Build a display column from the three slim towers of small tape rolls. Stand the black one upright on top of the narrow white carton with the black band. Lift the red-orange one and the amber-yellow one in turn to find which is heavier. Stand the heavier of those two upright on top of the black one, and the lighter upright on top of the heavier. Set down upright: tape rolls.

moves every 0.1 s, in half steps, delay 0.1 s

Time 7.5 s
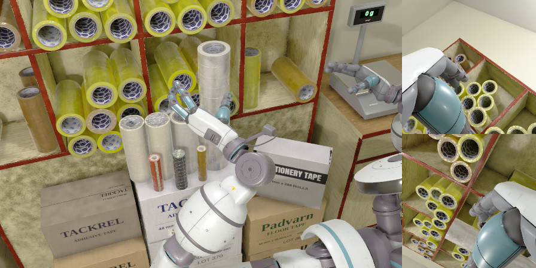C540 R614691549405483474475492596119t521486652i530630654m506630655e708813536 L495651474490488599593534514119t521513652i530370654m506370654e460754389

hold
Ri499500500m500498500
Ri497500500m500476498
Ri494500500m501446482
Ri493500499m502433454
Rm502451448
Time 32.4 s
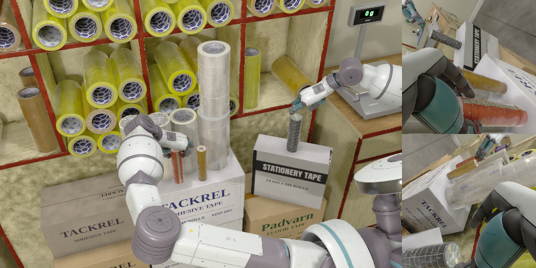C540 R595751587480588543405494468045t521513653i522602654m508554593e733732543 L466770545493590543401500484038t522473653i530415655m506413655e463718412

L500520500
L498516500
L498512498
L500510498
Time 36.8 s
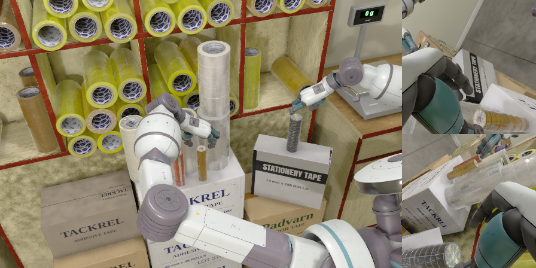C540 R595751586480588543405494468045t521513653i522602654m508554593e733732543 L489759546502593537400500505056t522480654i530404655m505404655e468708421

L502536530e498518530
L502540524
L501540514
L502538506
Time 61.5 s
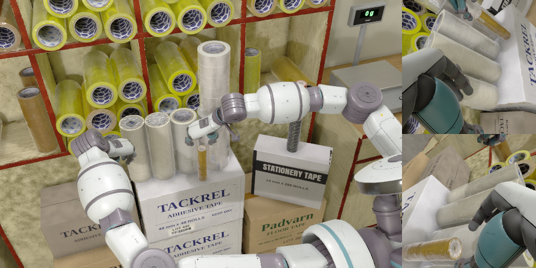C540 R491760551497590542400500493034t521520653i522596654m509554593e632711539 L416755515472592527431500428055t521480653i530405655m506405655e461731390

R497540510 L500500500
R498538502
R500538500
R500534500
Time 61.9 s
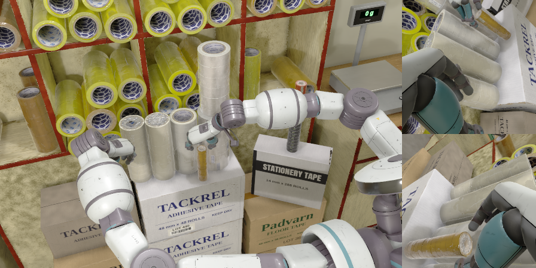C540 R491769553497591542400500493034t521520653i522596654m509554593e631719542 L416755515472592527431500428055t521480653i530405655m506405655e461731390

R500528500
R500516500
hold
hold
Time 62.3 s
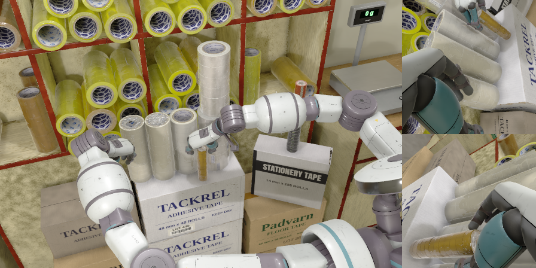C540 R491774553497590542400500493034t521520653i522596654m509554593e631722543 L416755515472592527431500428055t521480653i530405655m506405655e461731390

Rt500502500i500499500
Rt500505500i500496500
hold
Rt500504500i500496500
Rt500504500i500496500
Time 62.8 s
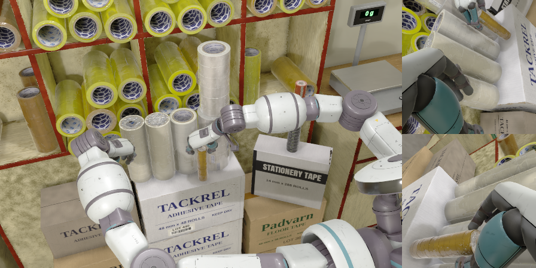C540 R491773553497590542400500493029t522524653i522593654m509554593e631722543 L416755515472592527431500428055t521480653i530405655m506405655e461731390

Ri501496500
Rt500503500i501496500
Rt500504500i501496500
Ri500496500
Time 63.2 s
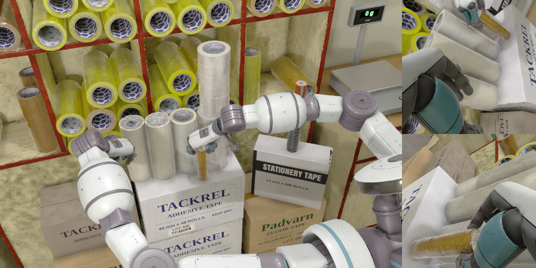C540 R491773553497590542400500493024t522527653i523589654m509554592e631722543 L416755515472592527431500428055t521480653i530405655m506405655e461731390

Rt500504500i500496500
Rt500501500i500499500
Rt500505499i500495499m500500498
Rt501509498i501492498m500499496
Rt501510498i501491498
Rt500511498i501489498m500500496
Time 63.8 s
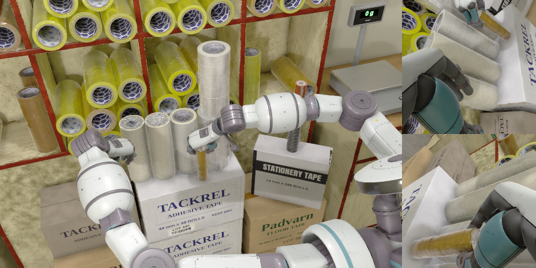C540 R491773553497590542400500493019t522530653i523586654m509554590e631722543 L416755515472592527431500428055t521480653i530405655m506405655e461731390

R500494500m500500496
R500486500m500500496
R500476500t501511498m500500496e504484496
R500470498m500500496e502480494
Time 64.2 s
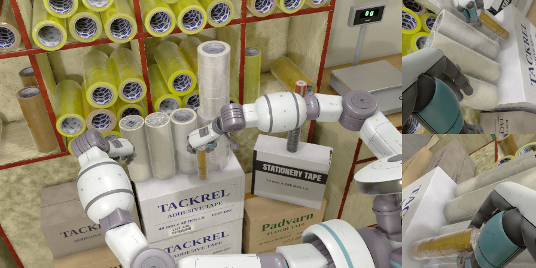C540 R491772553497590542400500493019t521530653i522585655m509554585e631722543 L416755515472592527431500428055t521480653i530405655m506405655e461731390

R500468498m500500496e504486496
R500472498m500500497e500488496
R500484500e504492498
Rm500501498e502494498
